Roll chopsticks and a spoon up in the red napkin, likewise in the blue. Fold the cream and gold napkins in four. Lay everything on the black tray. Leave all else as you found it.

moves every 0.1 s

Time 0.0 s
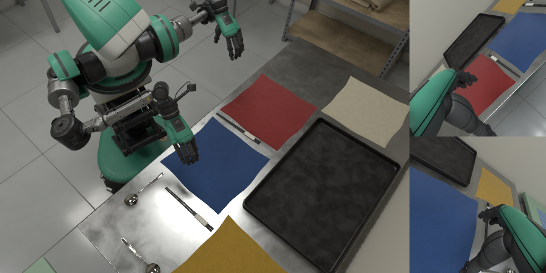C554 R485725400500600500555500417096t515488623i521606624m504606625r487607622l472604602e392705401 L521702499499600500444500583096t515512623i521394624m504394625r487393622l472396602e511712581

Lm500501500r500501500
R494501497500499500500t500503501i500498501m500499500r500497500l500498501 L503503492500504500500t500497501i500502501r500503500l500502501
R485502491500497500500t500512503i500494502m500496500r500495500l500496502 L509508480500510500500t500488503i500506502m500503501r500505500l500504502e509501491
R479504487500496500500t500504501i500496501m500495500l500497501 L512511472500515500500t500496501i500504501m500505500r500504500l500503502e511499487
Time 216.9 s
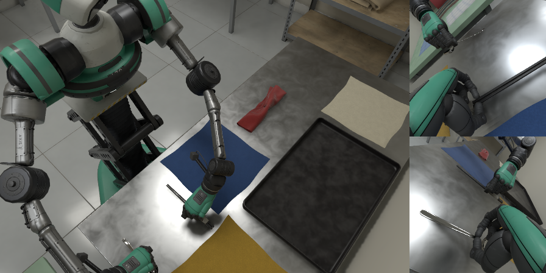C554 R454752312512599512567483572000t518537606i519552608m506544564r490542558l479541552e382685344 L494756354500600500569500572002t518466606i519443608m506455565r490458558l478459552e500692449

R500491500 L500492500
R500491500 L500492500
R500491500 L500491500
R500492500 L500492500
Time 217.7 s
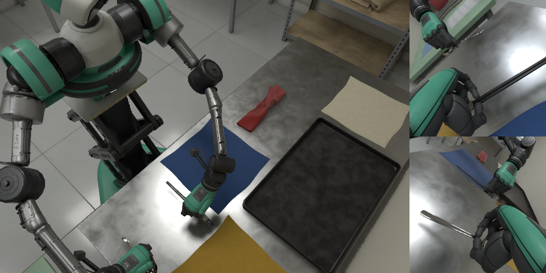C554 R454747312512599513567483572000t518537606i519552608m506544564r490542558l479541552e380683343 L494752354500600500570500571002t518466606i519443608m506455565r490458558l478459552e501691450

L500499501500499500500
L502498507500494500500
L504497514500489500500e516503524
L505497518500487500500e518502529
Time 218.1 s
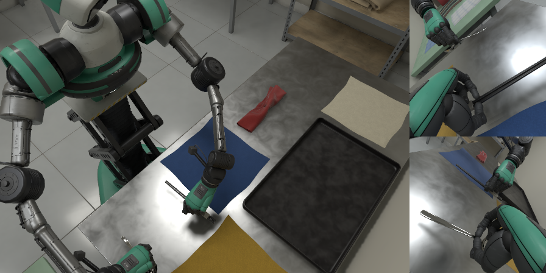C554 R454747311512599513567483572000t518537606i519552608m506544564r490542558l479541552e380683343 L495751356500600500564500577002t518466606i519443608m506455565r490458558l478459552e505692455

L505497519500487501500
L504497519501487501500
L504497518501487500500
L504498517500487500500
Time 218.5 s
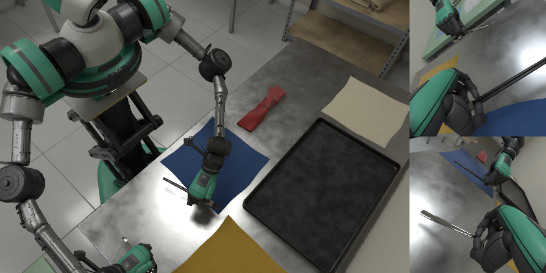C554 R454747312512599513567483572000t518537606i519552608m506544564r490542558l479541552e380683343 L497750364500600500547500588002t518466606i519443608m506455565r490458558l478459552e510693467

L504498518500487500500
L504498518500487500500
Rt501505498 L504499519500487501500
L504499518500487501500
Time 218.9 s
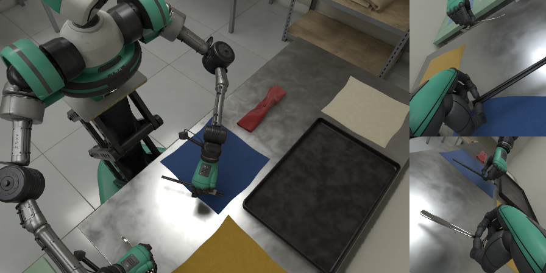C554 R454747312512599513567483572000t518537606i519552608m506544564r490542558l479541552e380683343 L499749372500600499529501596002t518466606i519443608m506455565r490458558l478459552e513694478

L504499518501487500500
L504500518501487500500
L504500519500487500500
L504500519500487500500
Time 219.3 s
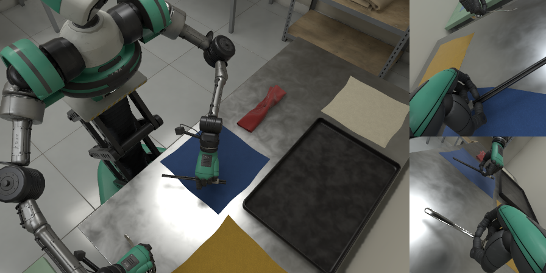C554 R454747312512599513567483572000t518537607i519552608m506544564r490542558l479541552e380683343 L500749380500600500510500600002t518466606i519443608m506455565r490458558l478459552e514695487

L504500519501487500500
L504500518501487500500
L503500518500487500500
L503501519500487500500e500499518
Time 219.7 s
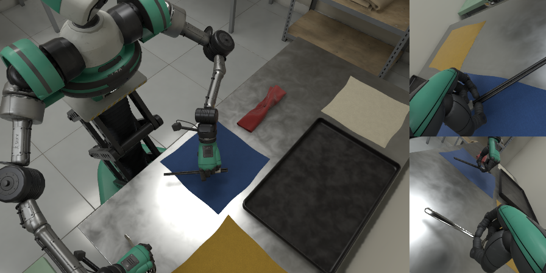C554 R454747312512599513567483572000t518537607i519552608m506544564r490542558l479541552e380683343 L502749388500600500490500599002t518466606i519443608m506455565r490458558l478459552e514695496

L504502520500487500500
L504502520501487500500
L503502519501487500500
L503503519500487500500
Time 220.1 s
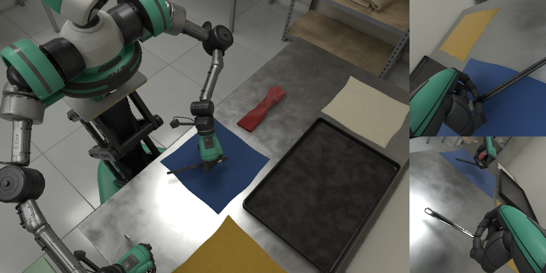C554 R454747312512599512567483572000t518537607i519552608m506544564r490542558l479541552e380683343 L503750397500600500471500596002t518466606i519443608m506455565r490458558l478459552e513695503

L503504519500487500500
L502504519500487500500
L502504520500487500500
L503505520501487501500
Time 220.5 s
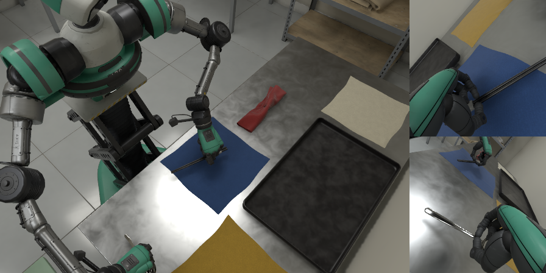C554 R454747312512599513567483572000t518537607i519552608m506544564r490542558l479541552e380683343 L504752405500600499452501588002t518466606i519443608m506455565r490458558l478459552e511696510

L503506520501487500500
L502506519500487500500
L502506520500487500500
L502506520501487500500
